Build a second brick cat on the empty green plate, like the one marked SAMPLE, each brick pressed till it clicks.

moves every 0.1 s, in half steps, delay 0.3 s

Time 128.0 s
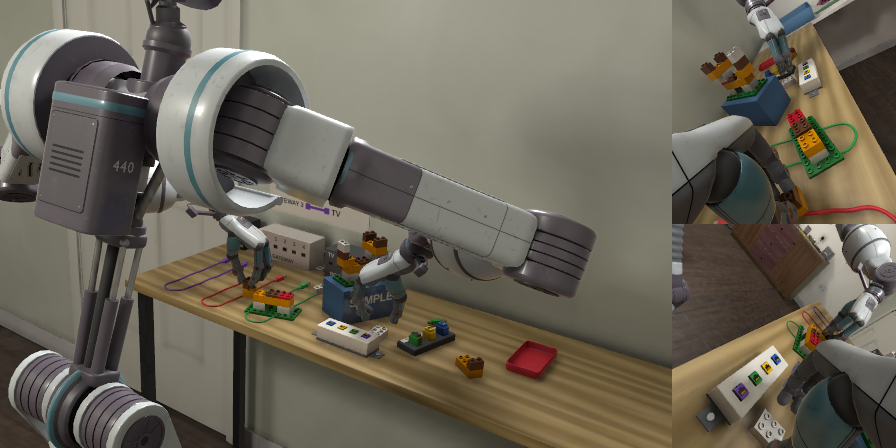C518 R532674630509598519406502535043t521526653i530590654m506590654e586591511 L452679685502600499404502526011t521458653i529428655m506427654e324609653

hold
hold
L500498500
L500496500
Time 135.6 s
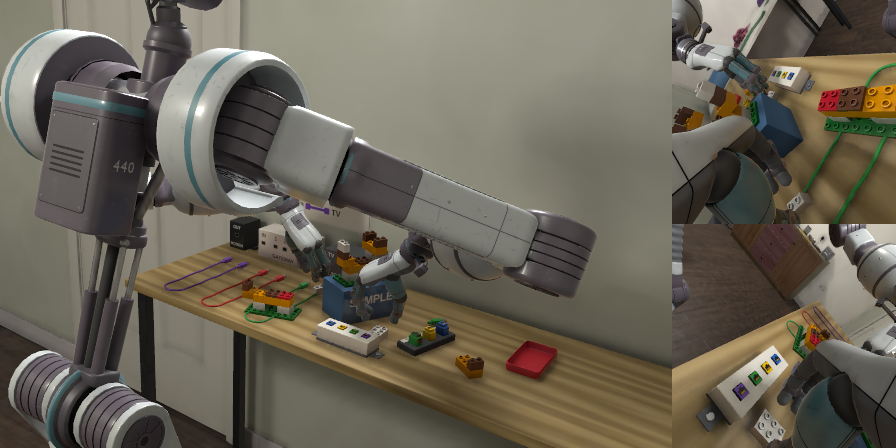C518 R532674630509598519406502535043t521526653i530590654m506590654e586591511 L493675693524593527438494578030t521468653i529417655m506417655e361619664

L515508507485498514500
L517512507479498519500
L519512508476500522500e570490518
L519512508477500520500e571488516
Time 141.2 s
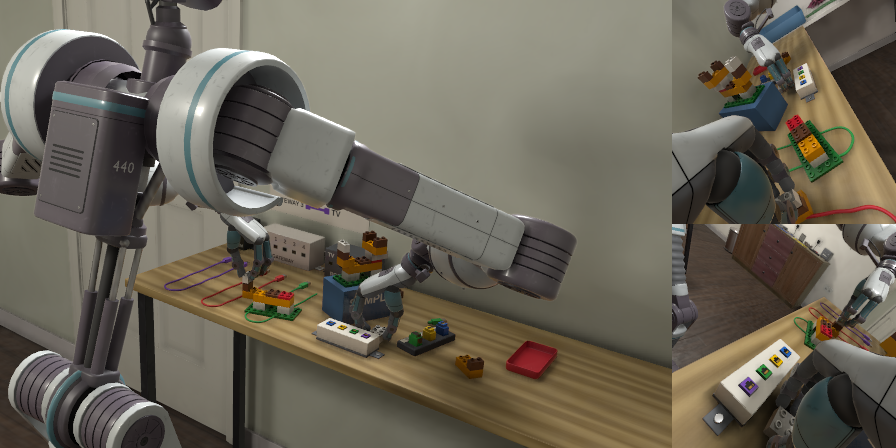C518 R531685631500600500406500534033t521532653i530584655m506585654e583597522 L452674684500600500405500531010t521458653i530427654m506426654e324606656

Ri500501500m500496501
Rm500495500
Rt500505499i500497499m500500499
Rt501511498i500494499m500499499 L500504500t501486496i499510497m501505498
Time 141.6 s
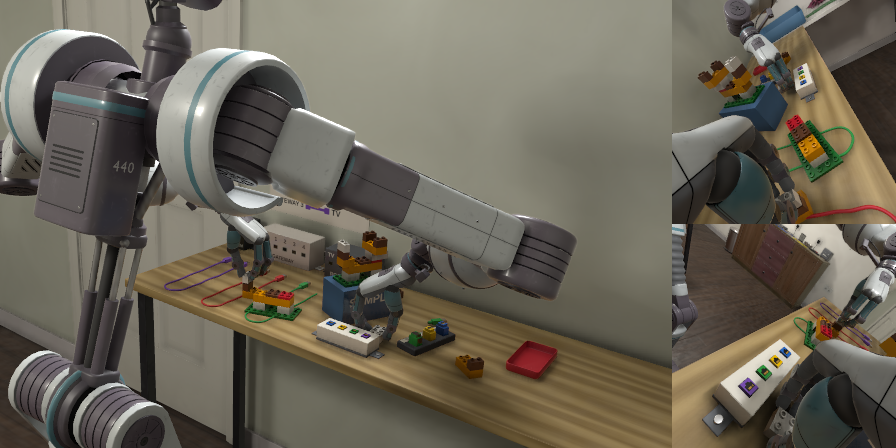C518 R531685631500600500406500534031t521531653i529584655m506580655e583597522 L452674684500600500405500531010t521458653i530427654m506426654e324606656

Rt501516496i500491498m500498498 L500506500m501506498
Rm500496498 L500510500t501485496
Rt501514497i500491498m500494498 L500512500499500502500t501485495i500510496
L499512502497500503500
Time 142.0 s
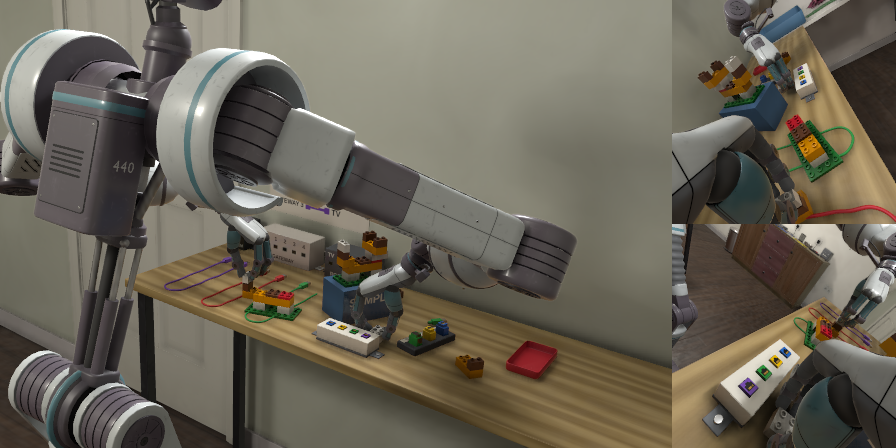C518 R531685631500600500406500534028t521533653i530582655m506580655e583597522 L452675684500600500405500531010t521458653i530427654m506426654e324606656

L499512502495500503500
L499514502493500502500
L499514502
hold
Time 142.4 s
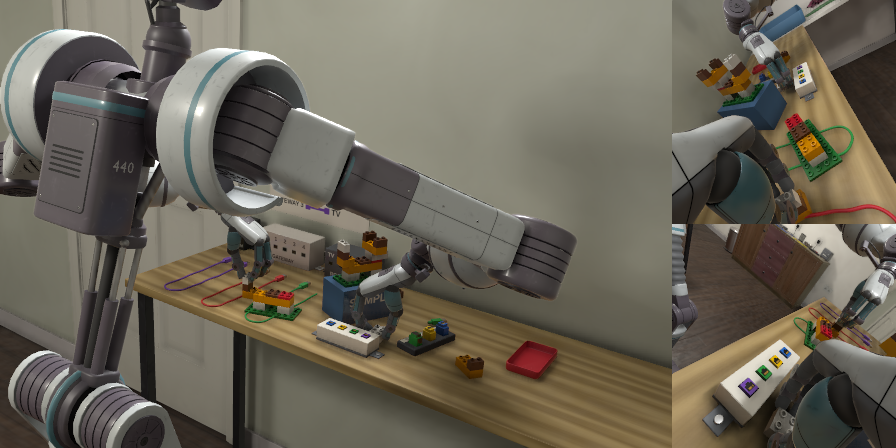C518 R531685631500600500406500534027t521534653i530582655m506579654e583597522 L452675684499600499405500531010t521458653i530427654m506427654e325607656

hold
R501482503 L500506500t501492498i500505499m500502499
R498464499e510478495 L500502500500500500500t500499500i500501500m500501500
R492444485e514466481 L500502500t500501500i500499500m500499500
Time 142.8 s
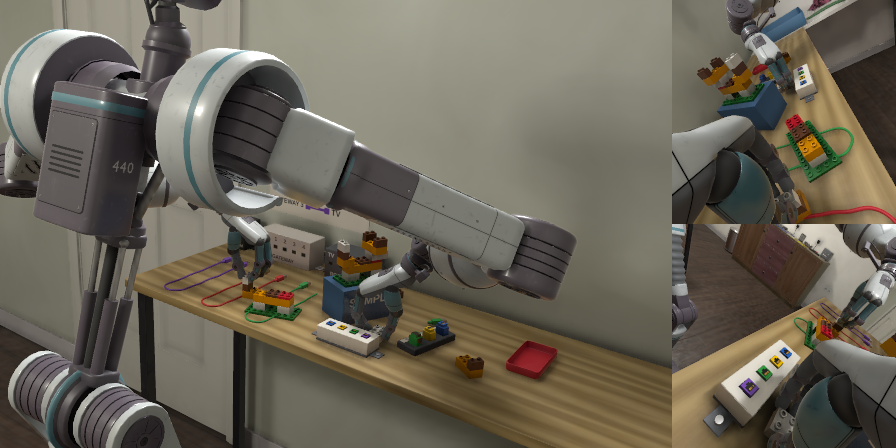C518 R531685631500600500406500534027t521533653i530582655m506579654e583597522 L452676684499600497405500531010t521458653i530428654m506427654e326607656

R480436469e516466469
R467426458500506500500e516464457 Lt500500499i500499500m500499500
R454426459499512502500e516466457 L498498499t500501500i500499500m500498500
R450446480499522502500 L500480500t500504500i500496500m500496500
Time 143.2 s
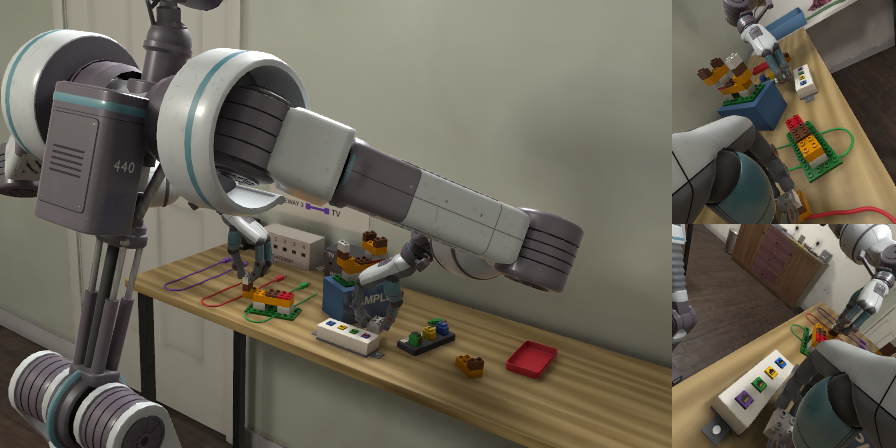C518 R530677629500600500406500534027t521533653i530582655m506579654e584593520 L452675684499600497405500531013t521460653i530427654m506426654e326607656

R446476506497532501500 L499466502501498498500t500502500i500498500m500498500
R446494525497538501500 L498462508508490496500t500504500i500495500m500495500
R447500530500538500500 L494468513513484493500t500507500i500492500m500492500
R447502528502538501500 L491476516518478489500t500510500i500489500m500489500
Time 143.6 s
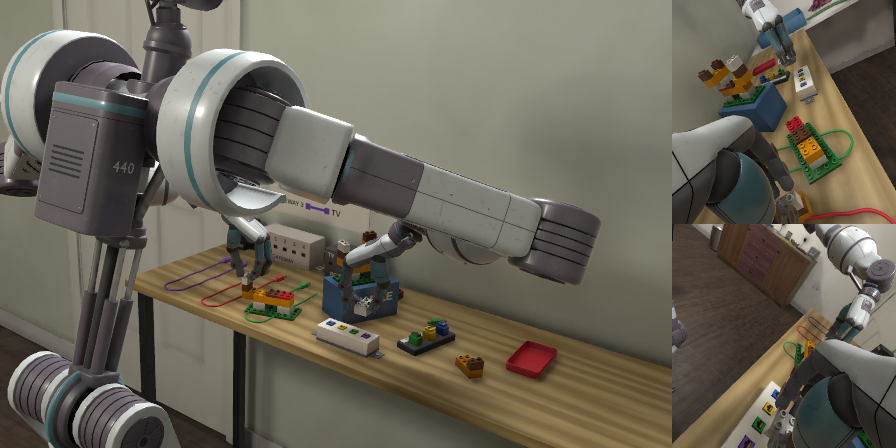C518 R521664623500600500411500545027t521533653i530582655m506579654e587587512 L452673684499600497405500531018t521463653i530424654m506423654e326607656

R449502528502536501500 L492480519521474486500t500510500i500489500m500490500
R451502531500536500500e489522530 L490482518521470486500
R453504536500538500500e485528533 L492484520519470485500
R454504540502538501500e480538536 L493482523517468484500
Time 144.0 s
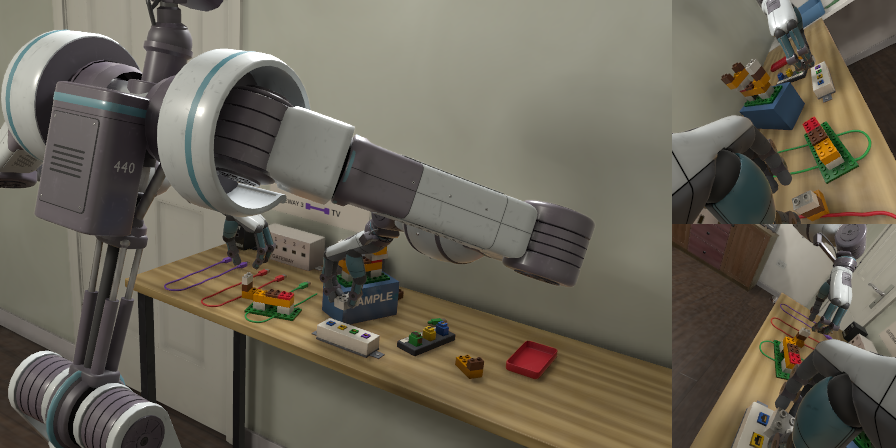C518 R510664628500600499427501568027t521533653i530582655m506579654e586589516 L451667688505600507402503519037t521471653i530414654m506413654e320602655

R455508543502538501500e475548538 L491484522515468486500
R457506543503538499500 L490478524513466485500
R459506546501538498500 L491478529509466486500
R457508545501538498500 L492480527504466487500e486514477
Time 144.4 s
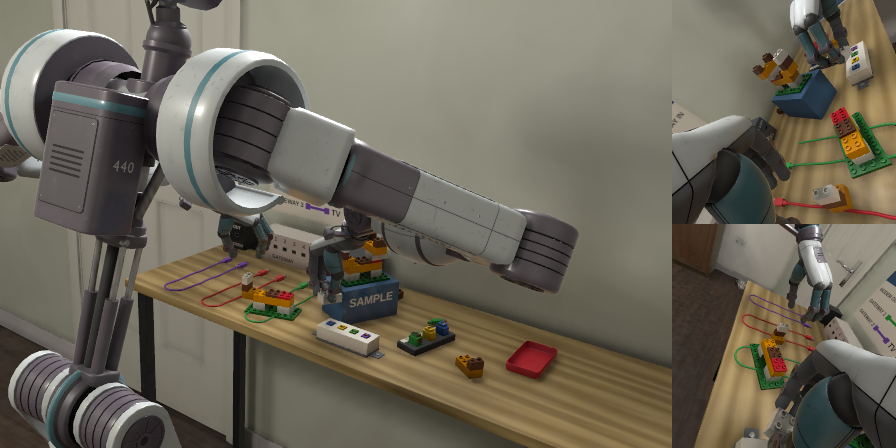C518 R500664636499600499447501585027t521533653i530582655m506579654e583595523 L450663693511597522401512497046t521475653i530409654m506409654e311597650

R459508546501538498500 L491482529502468488500
R459506546501538498500 L492482525501472490500
R459510546501538498500 L494488519500478492500
R459508544501536498500 L497490516500484494500
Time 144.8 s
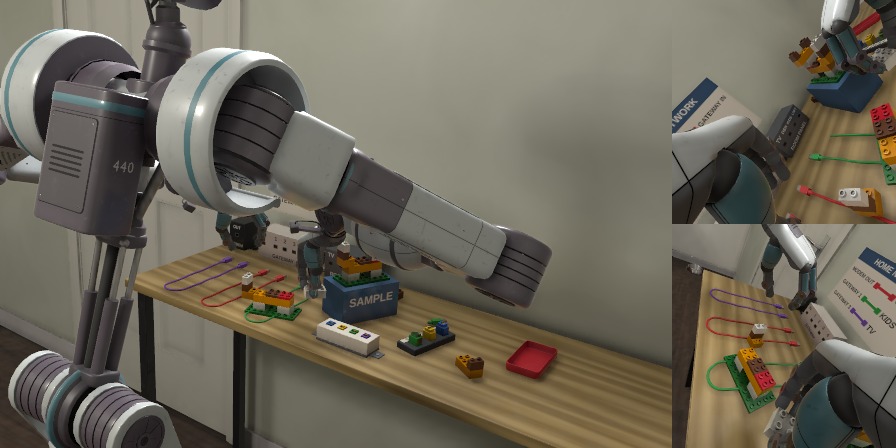C518 R491665645499600499472501596027t521533653i530582655m506579654e577605532 L448658699514595529406522474046t521475653i530409654m506409654e307599645

R462508541501534498500e451542558 L496494511499488497500
R468506534501530498500e457532551
R477506528501524498500
R483504520501516498500
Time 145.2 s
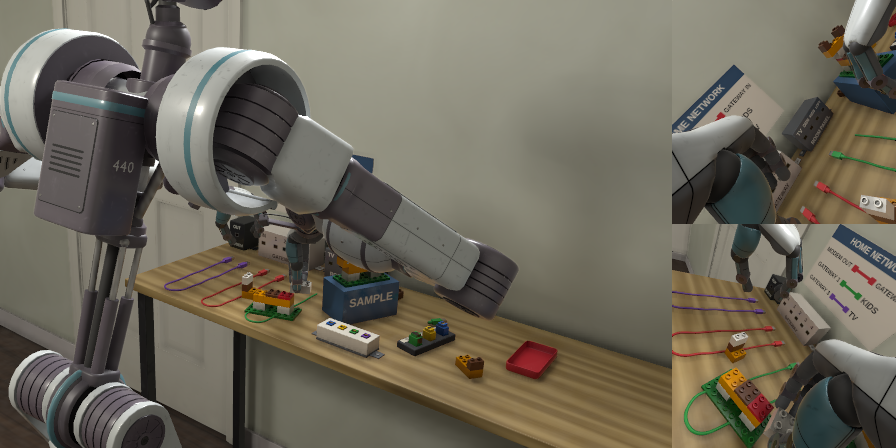C518 R482666654499600499498501600027t521533653i530582655m506579654e567616544 L447656703515594531412527461046t521475653i530409654m506409654e306603642

R488504513500510500500
R494502506500506500500
hold
hold
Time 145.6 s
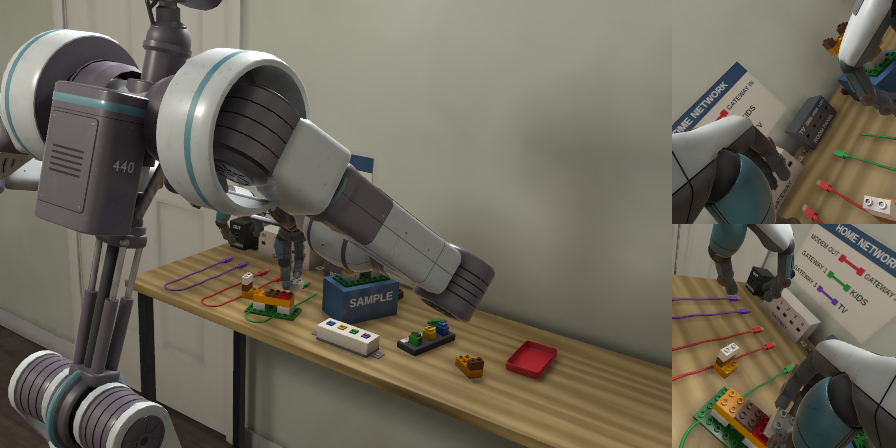C518 R478667660499600500514500599027t521533653i530582655m506579654e559622552 L447655703514594531413526459046t521475653i530409654m506409654e307604642

R498506499501502498500
R496512499503502497500 L500500500
R494514498503504499500
R494512498503504499500
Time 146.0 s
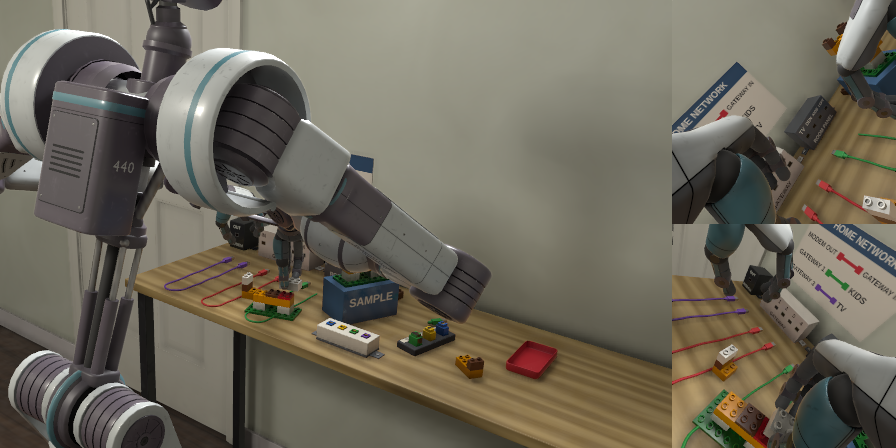C518 R477667660499600500516500599027t521533653i530582655m506579654e558623554 L447655703514594531413526459046t521475653i530409654m506409654e307604642

R497510501
R498508499
R500506500
R500506500
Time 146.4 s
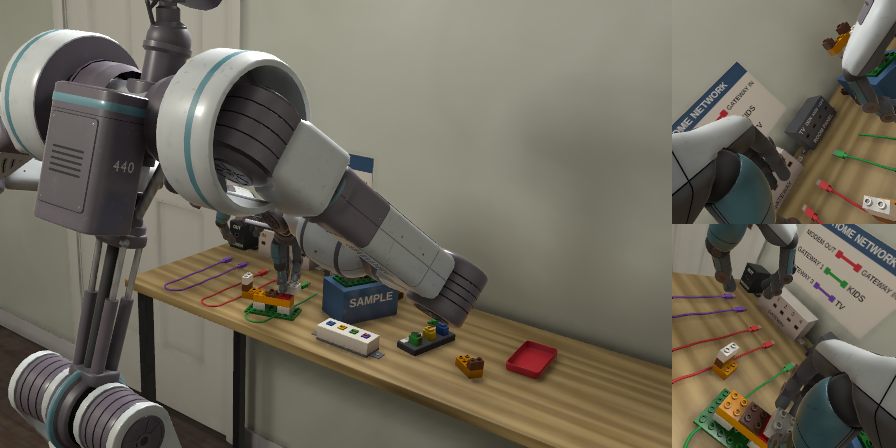C518 R476670660501600501518499598027t521533653i530582655m506579654e556625553 L447655703514594531413526459046t521475653i530409654m506409654e307604642

R500506500
hold
hold
R500506500t502516497i499489497m500494498 L500500500
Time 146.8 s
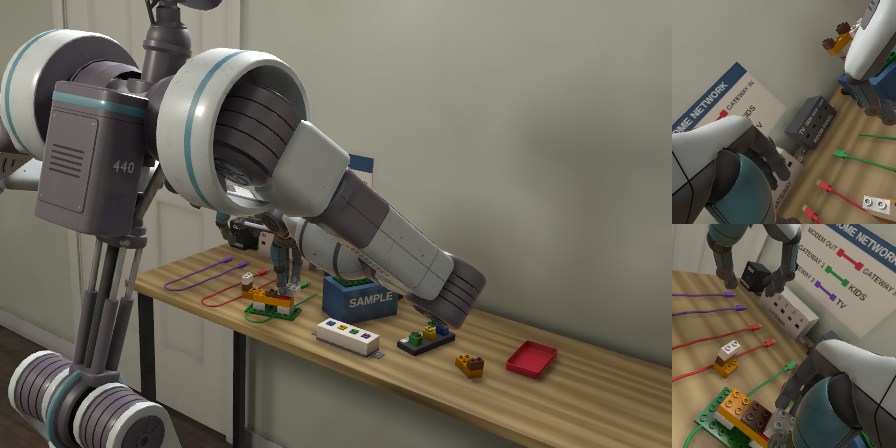C518 R476671660501600501518498598027t521533653i530582655m506579654e556625553 L447655703514594531413526459046t521475653i530409654m506409654e307604642

R501512498t503520495i499487496m500492497
R501516498501500503500i499487496
R503520499503500505500
R503522497503500505500t503521494
R503522497503500505500
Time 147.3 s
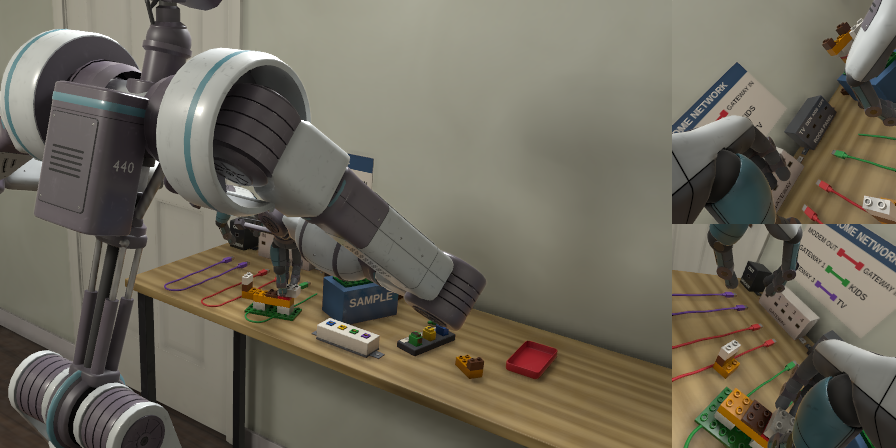C518 R476671660501600502518498598026t521534653i530581654m506579654e555626553 L447655703514594531413526459046t521475653i530409654m506409654e307604642

hold
hold
hold
hold
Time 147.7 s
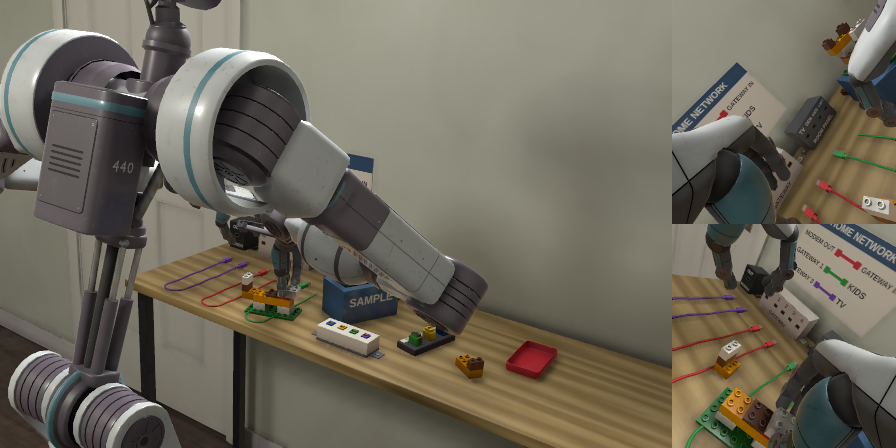C518 R476672660498600504518496598026t521534653i529581654m506579654e556627550 L447655703514594531413527459046t521475653i530409654m506409654e307604642

R501512498t502516496i500490497m500495498e503498499
R500502500500500500500t501505499i500497499m500498499e504496501
R500502500t500499500i500499500m500499500
Ri500501500m501500500
Rt500499500m500501500
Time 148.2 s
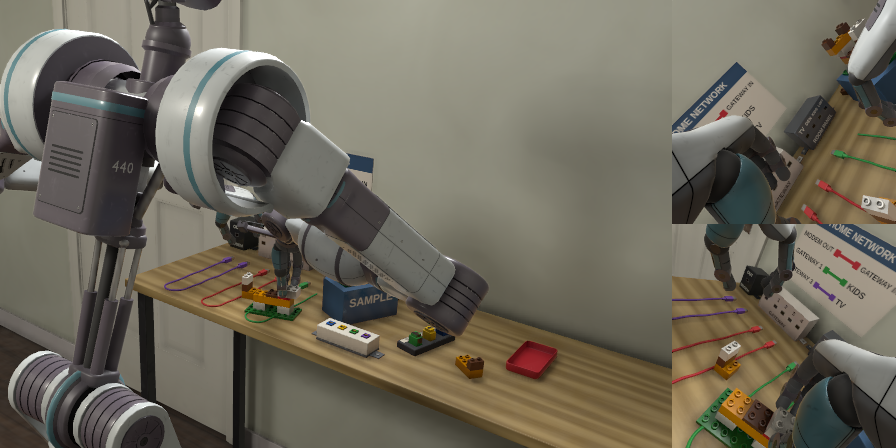C518 R476672660497600504518496598026t521534653i529582654m505579654e556626550 L447655703514594531413526459046t521475653i530409654m506409654e307604642

R500500500i500501500m500501500
R500484500t500497500i500503500m500503500
R504464501t501495500i500505500m500508500
R515440507m500507500
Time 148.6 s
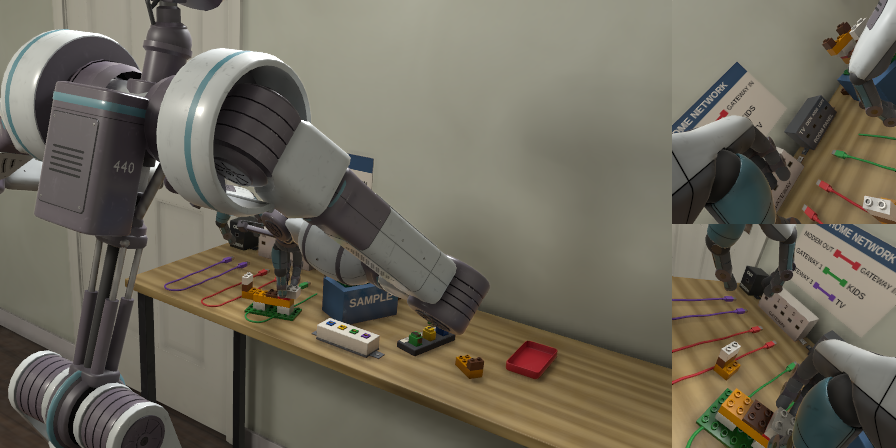C518 R476672660497600505518496598030t520532653i529583654m506581654e556626550 L447655703514594531413526459046t521475653i530409654m506409654e307604642

R530428511t501498500i500502500e525460514
R541416515e533450515
R550408520t500502500i500499500m500499500e536446513
R554406521t500505500i500496500m500496500e534446511
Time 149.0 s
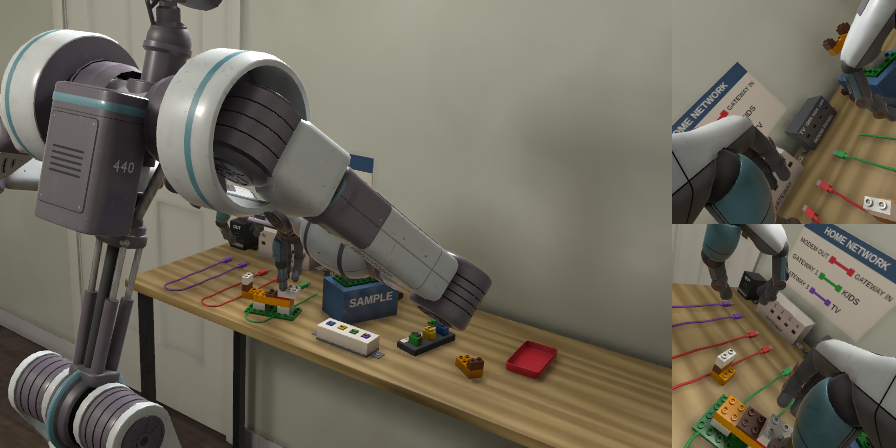C518 R478665661497600505518496598040t521528653i529588654m506587654e558624551 L447655703514594531413527459046t521475653i530409654m506409654e307604642

R558406522e533444508
R564414524501496498500i500496500m500496500e533444502
R573426527501492496500t500503500i500496500m500496500e536444492
R587442531503488497500m500496500
